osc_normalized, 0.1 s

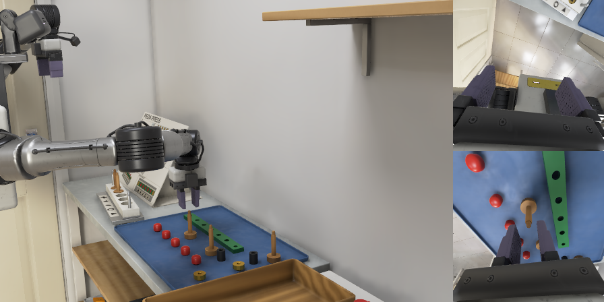R 500 -336 111, 0 0 -100, 96 -27 0, 28. L 309 140 468, 0 0 -100, 0 -100 0, 94. Base. Camera -292 -1592 596, 58 78 -22, 80 -60 -3

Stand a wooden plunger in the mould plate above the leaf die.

[0.002, -0.002, -0.003, 0.000, 0.000, 0.000, 0.41, 0.000, 0.000, 0.000, 0.000, 0.000, 0.000, -1.00, 0.000, 0.000, 0.000]
